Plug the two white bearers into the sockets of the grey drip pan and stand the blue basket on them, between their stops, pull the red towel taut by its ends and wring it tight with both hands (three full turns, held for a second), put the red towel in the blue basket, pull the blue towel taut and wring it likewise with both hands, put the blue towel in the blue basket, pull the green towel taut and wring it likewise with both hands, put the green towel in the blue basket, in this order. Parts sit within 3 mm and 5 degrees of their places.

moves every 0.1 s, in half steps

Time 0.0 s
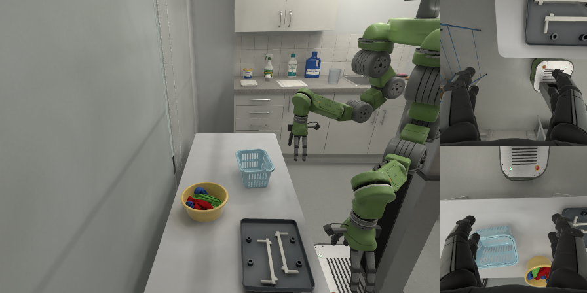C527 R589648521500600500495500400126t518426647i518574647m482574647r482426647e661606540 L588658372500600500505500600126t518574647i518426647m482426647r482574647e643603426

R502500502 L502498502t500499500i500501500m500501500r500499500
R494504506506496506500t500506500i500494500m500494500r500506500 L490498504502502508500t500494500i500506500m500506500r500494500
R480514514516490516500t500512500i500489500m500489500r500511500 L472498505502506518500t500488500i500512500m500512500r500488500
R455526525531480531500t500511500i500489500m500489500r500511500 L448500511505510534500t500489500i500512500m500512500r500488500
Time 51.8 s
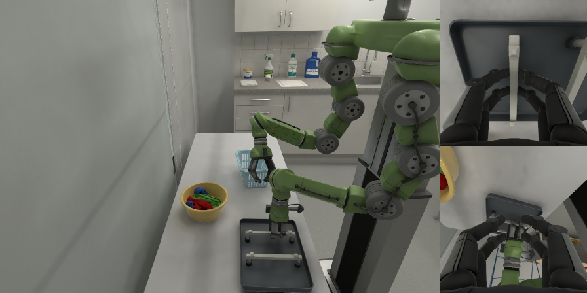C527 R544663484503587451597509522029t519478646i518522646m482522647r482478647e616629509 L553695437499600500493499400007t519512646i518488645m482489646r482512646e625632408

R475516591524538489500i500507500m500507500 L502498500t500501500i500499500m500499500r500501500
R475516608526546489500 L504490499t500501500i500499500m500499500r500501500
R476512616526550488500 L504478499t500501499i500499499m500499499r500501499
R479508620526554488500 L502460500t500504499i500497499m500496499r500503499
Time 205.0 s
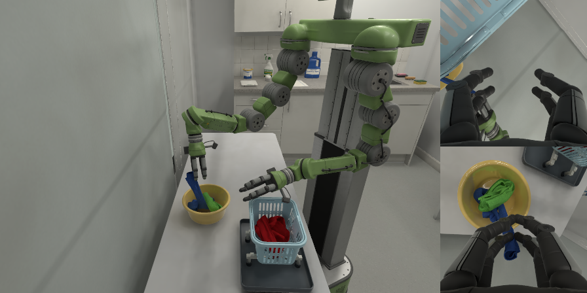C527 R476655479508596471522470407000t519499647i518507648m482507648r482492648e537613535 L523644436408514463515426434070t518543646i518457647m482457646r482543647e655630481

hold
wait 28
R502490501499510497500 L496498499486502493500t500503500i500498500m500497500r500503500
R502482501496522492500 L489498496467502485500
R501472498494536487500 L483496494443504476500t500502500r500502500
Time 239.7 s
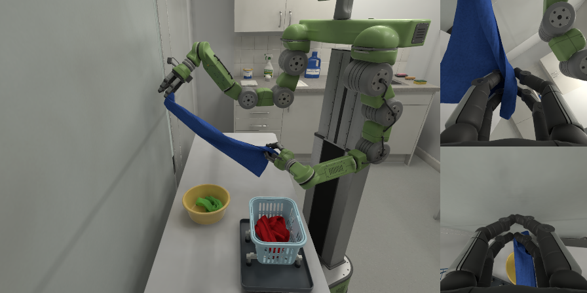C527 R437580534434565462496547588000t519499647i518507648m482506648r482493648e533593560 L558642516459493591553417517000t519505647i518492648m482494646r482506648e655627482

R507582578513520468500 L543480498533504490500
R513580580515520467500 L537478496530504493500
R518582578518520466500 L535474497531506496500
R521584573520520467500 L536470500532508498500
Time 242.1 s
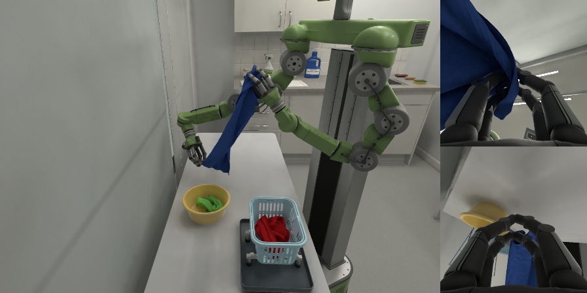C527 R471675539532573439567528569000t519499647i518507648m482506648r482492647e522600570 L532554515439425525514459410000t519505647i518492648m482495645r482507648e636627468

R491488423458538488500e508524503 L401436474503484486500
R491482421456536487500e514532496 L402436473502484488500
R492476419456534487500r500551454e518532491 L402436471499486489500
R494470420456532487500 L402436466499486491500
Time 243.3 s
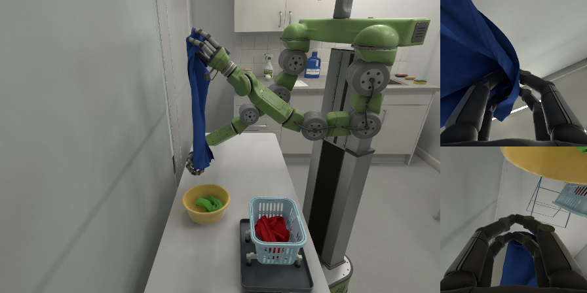C527 R469657497494497400596528493000t519499647i518507648m482506648r482492648e537615561 L478519498426433507529459414000t519505647i518492648m482495645r482507648e590598480

R510490491492502497500m500449453r500551453 L490488486
L498494493
hold
L503496497500498500500
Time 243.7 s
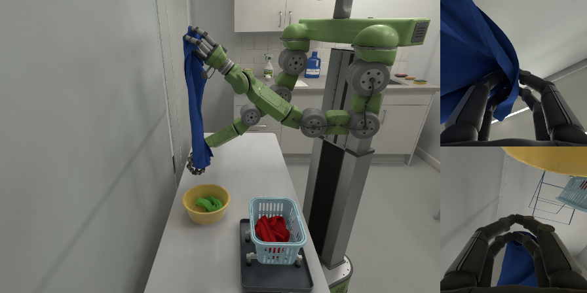C527 R470656496492492401596525490000t519499647i518507648m482506647r482492648e538616561 L475517496425434505531459414000t519505647i518492648m482495645r482507648e589596480

hold
L505498498
Re498502499 Le507484498
hold
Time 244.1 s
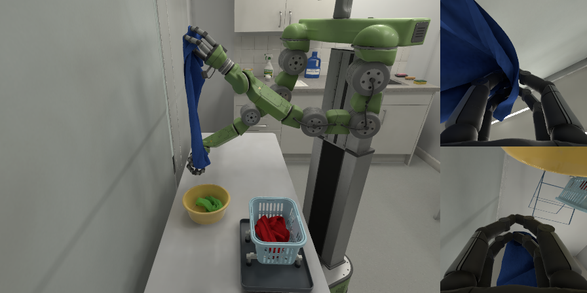C527 R470656496492492401596525491000t519499647i518507648m482505647r482492648e538616561 L475517495425434504532459415000t519505647i518492648m482495645r482507648e590594480

hold
hold
hold
hold
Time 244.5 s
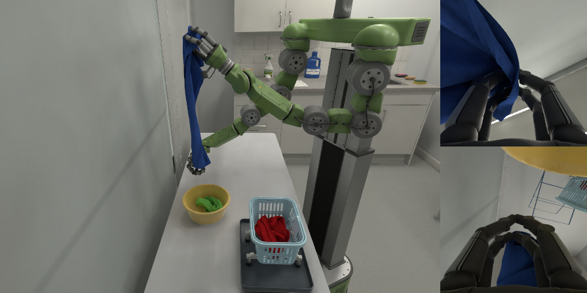C527 R470656496492492401596525490000t519499647i518507648m482505647r482492648e538616561 L475517495425434504532459415000t519505647i518492648m482495645r482507648e590593480

hold
Rr500552452
Rm500451454
hold
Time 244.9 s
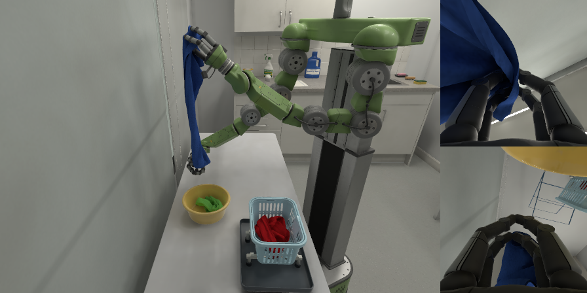C527 R470656496492492401596525491000t519499647i518507648m482504647r482491648e538616561 L475517495425434504532459415000t519505647i518492648m482495645r482507648e590593480

hold
hold
hold
hold
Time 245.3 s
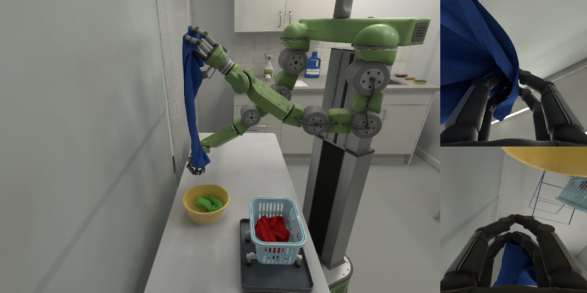C527 R470656496492493401596525491000t519499647i518507648m482504647r482491648e538616561 L475517495425434504532459415000t519505647i518492648m482495645r482507648e590593480

hold
hold
R503498499500500500500
R503496499
hold
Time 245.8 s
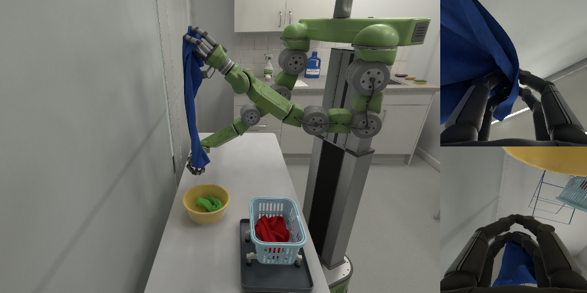C527 R470656496492492401596525490000t519499647i518507648m482504647r482491648e538616561 L475517495425434504532459415000t519505647i518492648m482495645r482507648e590593480

hold
hold
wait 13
Rt500529478i500456463m500459465r500546462
Rt500499497i500487491m500491493r500514490
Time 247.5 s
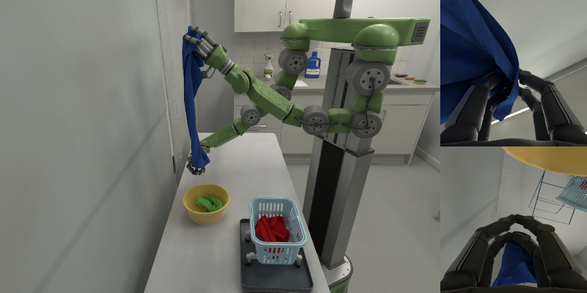C527 R470656496492492401596525490000t519498647i518507648m482504646r482491649e538616561 L475517495425434504532459415000t519505647i518492648m482495645r482507648e590593480

Rt500461502i500533501m500536502r500469500
Rt500454501i500549499m500551500r500454498
Rt500458501m500557499r500448498
Rt500476498m500531498r500471498
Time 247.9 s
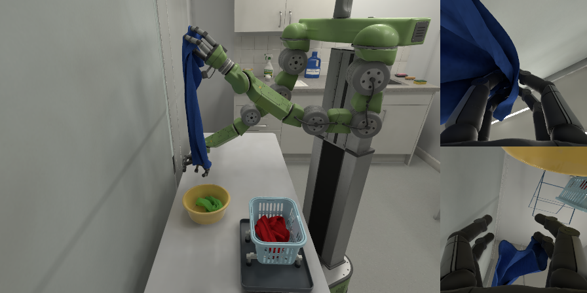C527 R470656496492492401596525490081t519452648i518549648m482552647r482448647e538616561 L475517495425434504532459415000t519505647i518492648m482495645r482507648e590593480

Rt500489498m500510498r500490498
Rm500499500
Rr500501500
hold
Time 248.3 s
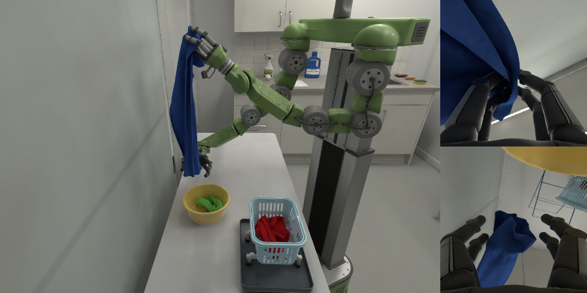C527 R470656496492492401596525490094t519445647i518555646m482556646r482444646e538616561 L475517495425434504532459415000t519505647i518492648m482495645r482507648e590593480

hold
hold
hold
hold
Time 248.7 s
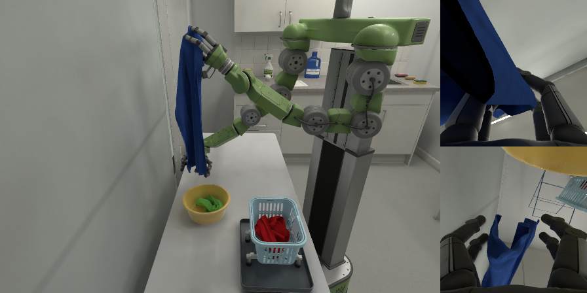C527 R470656496492492401596525490094t519445646i518555646m482556646r482444646e538616561 L475517495425434504532459415000t519505647i518492648m482495645r482507648e590593480

hold
hold
R504498501
hold
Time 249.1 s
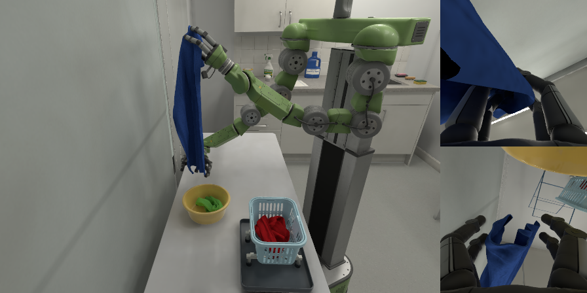C527 R470656496492492401596525490094t519445646i518555646m482556646r482444646e538616561 L475517495425434504532459415000t519505647i518492648m482495645r482507648e590593480

R503498503
R504498508
R503498510
R503498510
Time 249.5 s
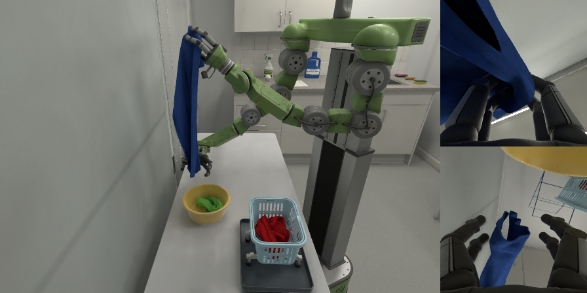C527 R470656498492492401596525490094t519445646i518555646m482556646r482444646e538616561 L475517495425434504532459415000t519505647i518492648m482495645r482507648e590593480

R502498511
R504498512
R505498510
R504498506
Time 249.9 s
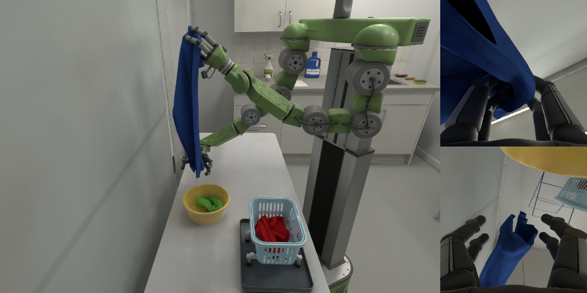C527 R470656500492492401596525490094t519445646i518555646m482556646r482444646e538616562 L475517495425434504532459415000t519505647i518492648m482495645r482507648e590593480

R503498503
R503498503
hold
hold
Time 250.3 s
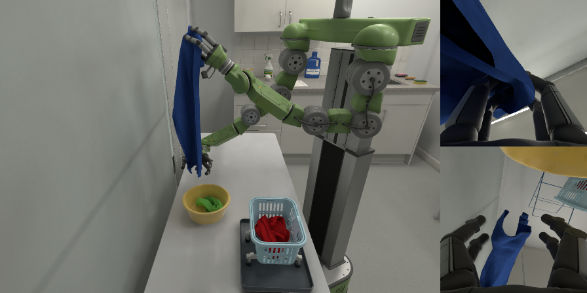C527 R470656501492492401596525490094t519445646i518555646m482556646r482444646e538616563 L475517495425434504532459415000t519505647i518492648m482495645r482507648e590593480

hold
hold
hold
hold
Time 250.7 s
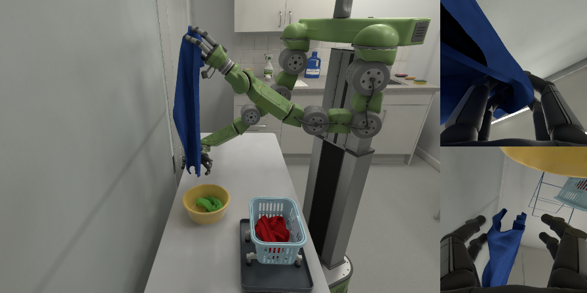C527 R470656501492492401596525490094t519445646i518555646m482556646r482444646e538616563 L475517495425434504532459415000t519505647i518492648m482495645r482507648e590593480

hold
hold
hold
hold
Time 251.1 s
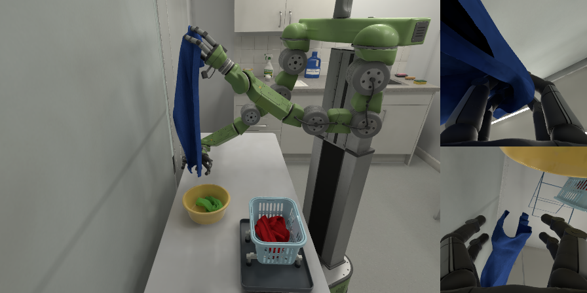C527 R470656501492492401596525490094t519445646i518555646m482556646r482444646e538616563 L475517495425434504532459415000t519505647i518492648m482495645r482507648e590593480

hold
hold
hold
hold
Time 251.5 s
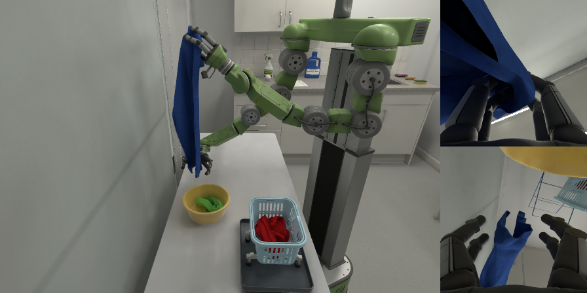C527 R470656501492492401596525490094t519445646i518555646m482556646r482444646e538616563 L475517495425434504532459415000t519505647i518492648m482495645r482507648e590593480

hold
hold
hold
hold
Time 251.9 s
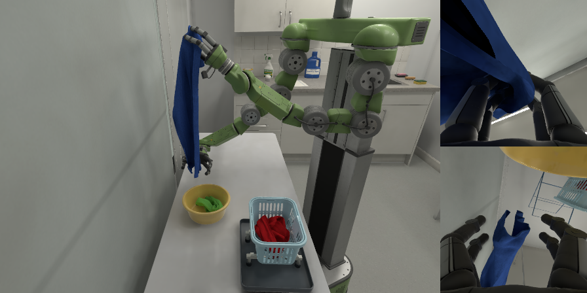C527 R470656501492492401596525490094t519445646i518555646m482556646r482444646e538616563 L475517495425434504532459415000t519505647i518492648m482495645r482507648e590593480

R505498498
hold
hold
hold
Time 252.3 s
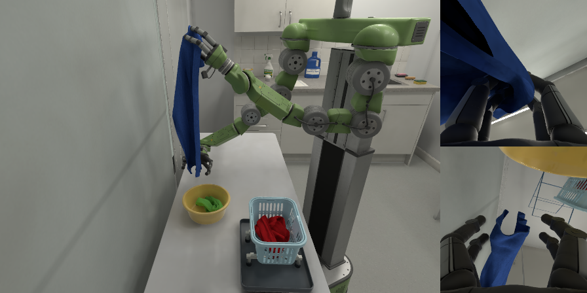C527 R470656500492492401596525491094t519445646i518555646m482556646r482444646e539616563 L475517495425434504532459415000t519505647i518492648m482495645r482507648e590593480

hold
hold
hold
hold
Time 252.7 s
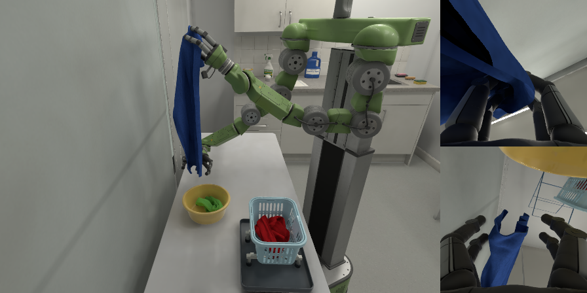C527 R470656500492492401596525490094t519445646i518555646m482556646r482444646e539616563 L475517495425434504532459415000t519505647i518492648m482495645r482507648e590593480

hold
hold
hold
R503496499500504500500t500497500i500503500m500503500r500497500
R505494498500508500500t500495500i500505500m500504500r500496500
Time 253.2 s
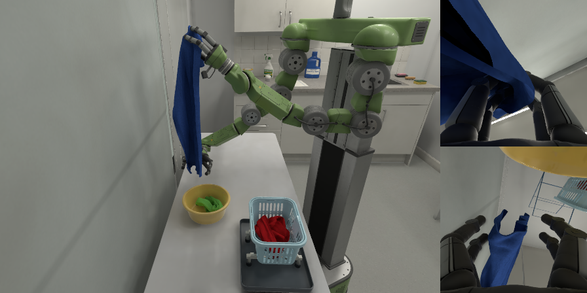C527 R470656500491492401596525490095t519444647i518555646m482556646r482444646e539617563 L475517495425434504532459415000t519505647i518492648m482495645r482507648e590593480

R508492496501512498500m500504500
R508488496501518496500
R508486496501524496500
R510486495501528496500
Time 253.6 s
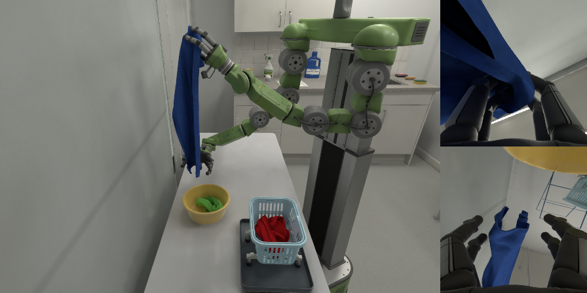C527 R471654500479494403595523478104t519440647i518560646m482560647r482441646e551620562 L475517495425434504532459415000t519505647i518492648m482495645r482507648e590593480

R510484495499532496500
R510484495499534496500
R511482493501538496500
R509480492500540494500
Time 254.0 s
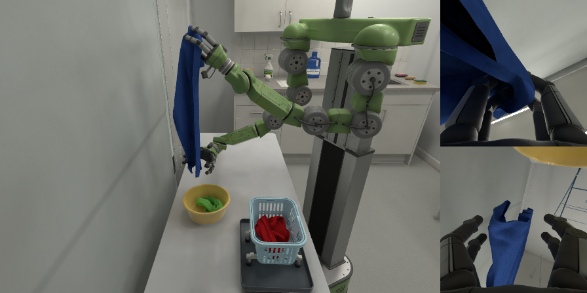C527 R471652499458495409589521458104t519440647i518560646m482560646r482440646e570622561 L475517495425434504532459415000t519505647i518492648m482495645r482507648e590593480

R511480493500542494500
R509480492502542494500
R508484494501532496500
R505490498499522497500
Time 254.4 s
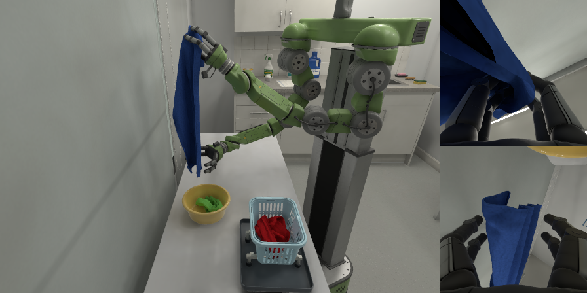C527 R472647498434499425574518435104t519440647i518560646m482560646r482440646e585621563 L475517495425434504532459415000t519505647i518492648m482495645r482507648e590593480

R503496499499512497500
hold
hold
hold
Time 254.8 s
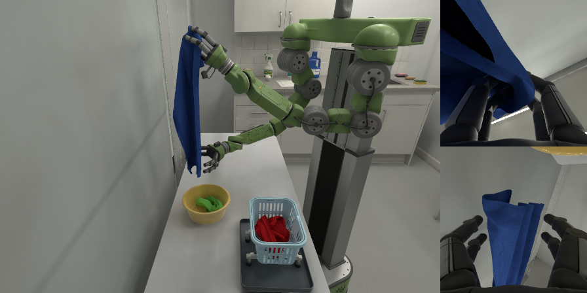C527 R472647498428500430569517429104t519440647i518560646m482560646r482440646e587621563 L475517495425434504532459415000t519505647i518492648m482495645r482507648e590593480

hold
hold
hold
hold
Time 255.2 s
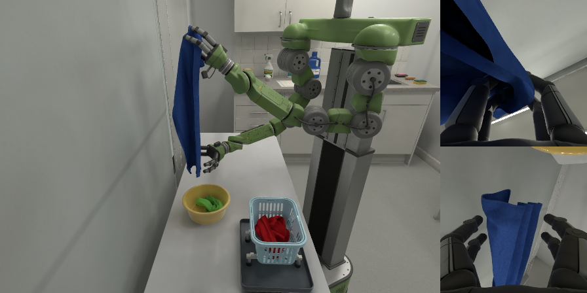C527 R472647498428500430569517429104t519440647i518560646m482560646r482440646e587621563 L475517495425434504532459415000t519505647i518492648m482495645r482507648e590593480

hold
hold
hold
hold
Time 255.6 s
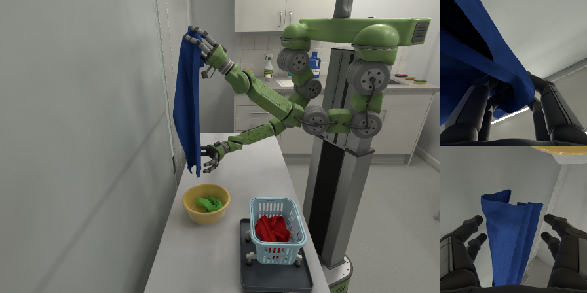C527 R472647498429500430569517429104t519440647i518560646m482560646r482440646e587621563 L475517495425434504532459415000t519505647i518492648m482495645r482507648e590593480

hold
hold
hold
hold
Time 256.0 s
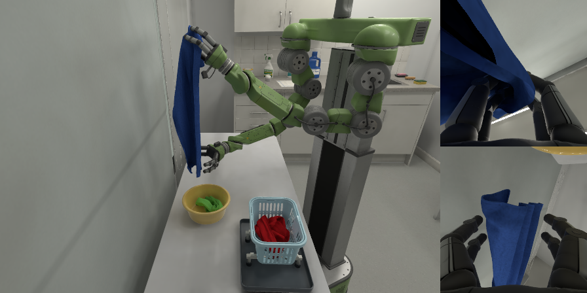C527 R472647498429500430569517429104t519440647i518560646m482560646r482440646e587621563 L475517495425434504532459415000t519505647i518492648m482495645r482507648e590593480

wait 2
Rt500508500i500494500m500495500r500506500
R501498498
R499498497i500494500m500495500
R499498496t500501500i500494500m500495500r500506500
Ri500494500m500494500r500506500
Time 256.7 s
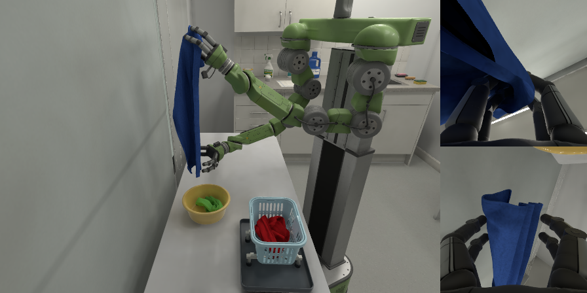C527 R472647498429500430569517429091t519447647i518554646m482555646r482446646e586621563 L475517495425434504532459415000t519505647i518492648m482495645r482507648e590593480

Rt500501500i500494500r500506500
R502500501t500502500i500494500m500494500r500506500
Rt500504500i500494500m500494500r500506500
Rt500504500i500494500m500495500r500505500
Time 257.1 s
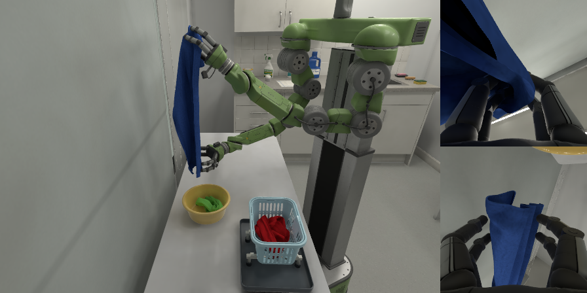C527 R472647497429500430569517429081t519449647i518546646m482547646r482454646e586621563 L475517495425434504532459415000t519505647i518492648m482495645r482507648e590593480

Rt500504500i500494500m500495500r500505500
Rt500504500i500495500m500495500r500505500
Rt500504500i500495500m500495500r500505500
Rt500504500i500495500m500495500r500505500
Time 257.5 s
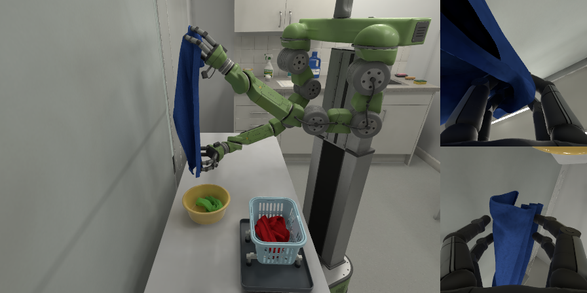C527 R472647497429500430569517429070t519454647i518540646m482542646r482460646e586621563 L475517495425434504532459415000t519505647i518492648m482495645r482507648e590593480

Rt500504500i500495500m500495500r500505500
Rt500505500i500495500m500495500r500505500
Rt500505500i500495500m500495500r500505500
Rt500505500i500495500m500495500r500505500
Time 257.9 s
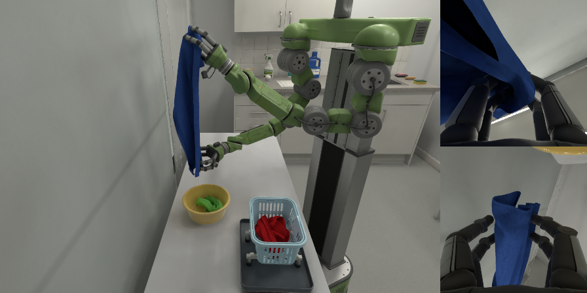C527 R472647497429500430569517429059t519459647i518534646m482536646r482465646e586621563 L475517495425434504532459415000t519505647i518492648m482495645r482507648e590593480

Rt500505500i500495500m500495500r500505500
Rt500505500i500496500m500495500r500505500
Rt500505500i500496500m500495500r500505500
Rt500505500i500496500m500495500r500505500
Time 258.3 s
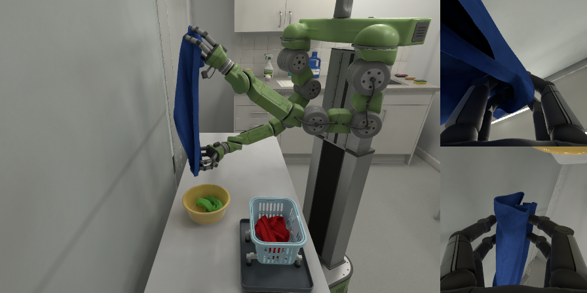C527 R472647497429500430569517429048t519465647i518529646m482531646r482470646e586621563 L475517495425434504532459415000t519505647i518492648m482495645r482507648e590593480

Rt500505500i500496500m500495500r500505500
Rt500505500i500496500m500495500r500505500
Rt500505500i500496500m500495500r500505500
Rt500505500i500496500m500495500r500505500
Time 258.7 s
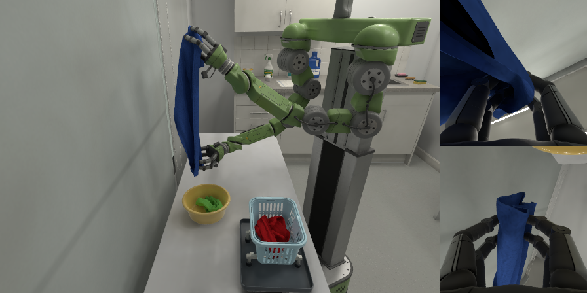C527 R472647497429500430569517429038t519471647i518525646m482525646r482476646e586621563 L475517495425434504532459415000t519505647i518492648m482495645r482507648e590593480

Rt500505500i500496500m500495500r500505500
Rt500505500i500496500m500495500r500505500
Rt500505500i500496500m500495500r500505500
Rt500505500i500496500m500495500r500505500
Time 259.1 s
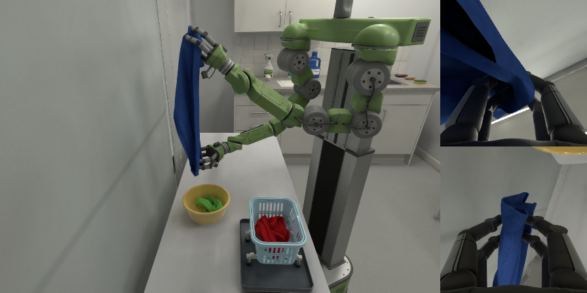C527 R472647497429500430569517429027t519478647i518520646m482520646r482482646e586621563 L475517495425434504532459415000t519505647i518492648m482495645r482507648e590593480

Rt500505500i500496500m500495500r500505500
Rt500505500i500496500m500495500r500505500
Rt500505500i500496500m500495500r500505500
Rt500505500i500496500m500495500r500505500
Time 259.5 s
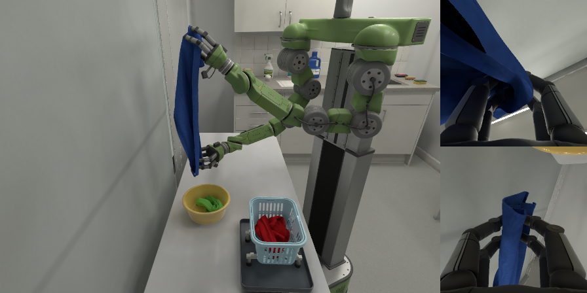C527 R472647497429500430569517429018t519483647i518516646m482515646r482487646e586621563 L475517495425434504532459415000t519505647i518492648m482495645r482507648e590593480

Rt500505500i500496500m500495500r500505500
Rt500505500i500496500m500495500r500505500
Rt500505500i500496500m500495500r500505500
Rt500505500i500496500m500495500r500505500
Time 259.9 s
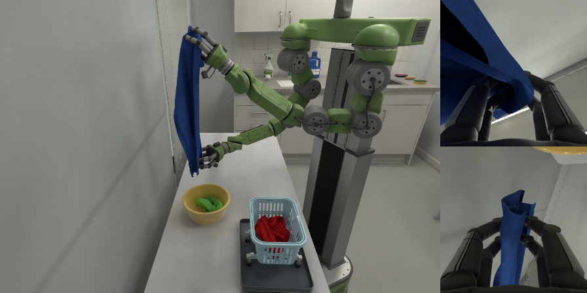C527 R472647497429500430569517429007t519489647i518512646m482509647r482492647e586621563 L475517495425434504532459415000t519505647i518492648m482495645r482507648e590593480

Rt500505500i500496500m500494500r500506500
Rt500505500i500496500m500493499r500507499
Rt500505500i500495500m500491499
Rt500506500i500494500m500495498r500505498
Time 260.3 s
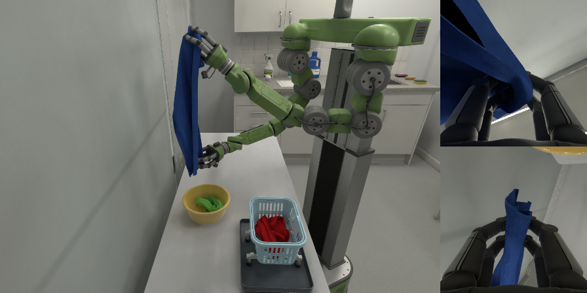C527 R472647497429500430569517429000t519494648i518510648m482509649r482492649e586621563 L475517495425434504532459415000t519505647i518492648m482495645r482507648e590593480

Rt500506499i500493499
Rt500508496i500489496m500486494r500514494
Rt500524486i500468481m500464479r500535479
Rt500536474i500453462m500450460r500549460
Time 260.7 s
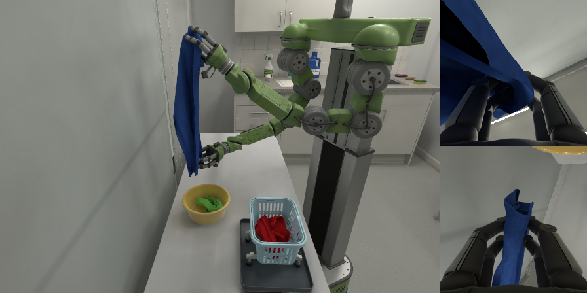C527 R472647497429500430569517429000t519494648i518509648m482508649r482493649e586621563 L475517495425434504532459415000t519505647i518492648m482495645r482507648e590593480

Rt500540468i500449453m500445449r500554449
hold
hold
Ri500449454r500554450
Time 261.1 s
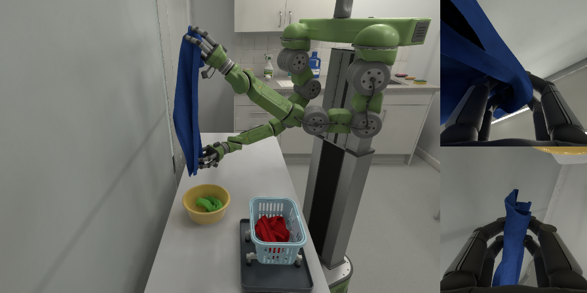C527 R472647497429500430569517429000t519495648i518509648m482508649r482493648e586621563 L475517495425434504532459415000t519505647i518492648m482495645r482507648e590593480

Rt500539469
hold
hold
hold
hold
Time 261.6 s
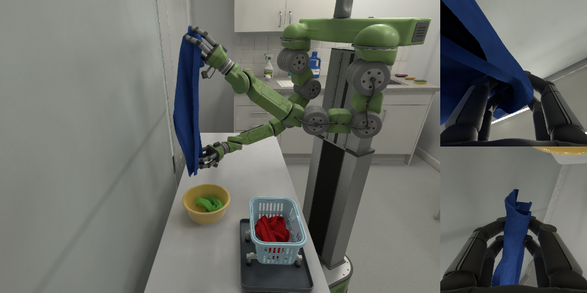C527 R472647497429500430569517429000t519495648i518509648m482508649r482493648e586621563 L475517495425434504532459415000t519505647i518492648m482495645r482507648e590593480

hold
hold
hold
hold
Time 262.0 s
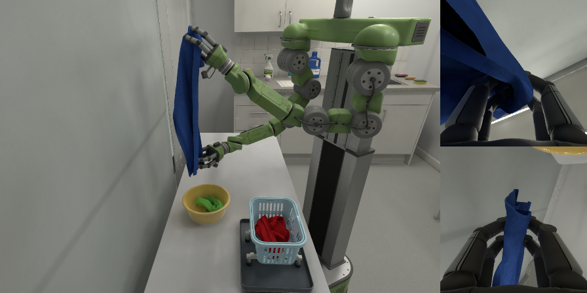C527 R472647497429500430569517429000t519495648i518509648m482508649r482493648e586621563 L475517495425434504532459415000t519505647i518492648m482495645r482507648e590593480

hold
hold
hold
hold
hold
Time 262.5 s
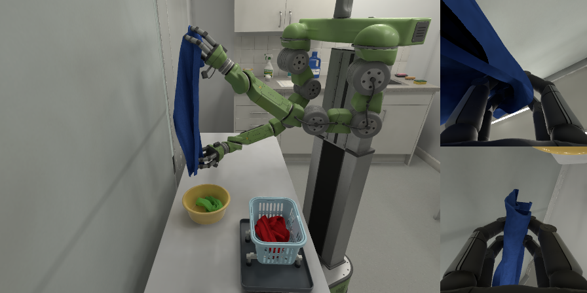C527 R472647497429500430569517429000t519495648i518509648m482508649r482493648e586621563 L475517495425434504532459415000t519505647i518492648m482495645r482507648e590593480

hold
hold
hold
R498492499500496506500 L515496494501498504500
